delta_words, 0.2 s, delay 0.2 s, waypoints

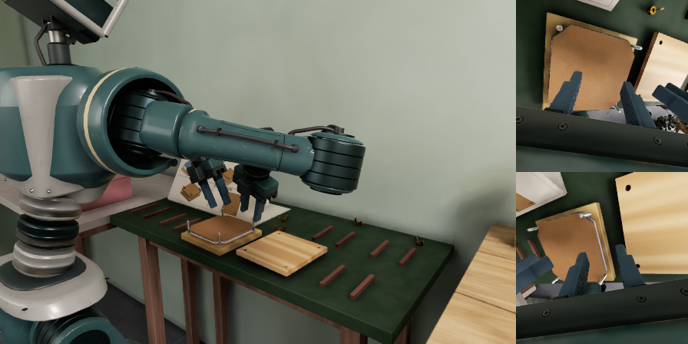R -24 333 897, -14 93 35, 69 35 -64, 37. L -113 334 980, 35 93 -12, 69 -35 -63, 53. Base. Camera 434, 0 25 97, 100 2 0

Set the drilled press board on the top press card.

R right 0 tipaway 0 L down 1 open 1 B510446500
